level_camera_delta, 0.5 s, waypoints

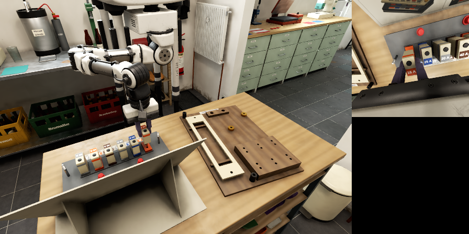R -122 458 527, 0 100 0, -89 0 -46, 25. Base. Camera 579, -1 60 80, 100 1 0

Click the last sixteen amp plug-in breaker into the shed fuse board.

R500528500500500500475 B500500500
